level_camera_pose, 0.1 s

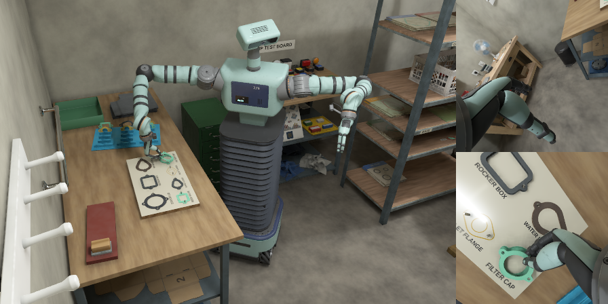R -326 1079 1625, 69 66 29, -62 75 -24, 0, tips 13 35 104, 18 44 105, 4 44 105. L 496 902 1454, 0 100 0, 28 0 96, 81, tips 13 10 103, 18 -89 104, 3 -89 105. Base. Camera 1126, 1 54 84, 100 -1 0
R419770656569566529438575476000t500500500i500500500m500500500 L624726614500600500528500596081t500500500i500500500m500500500 B500500500

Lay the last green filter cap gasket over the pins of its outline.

R418772656569567529438575476000t502512495i499494498m500494497
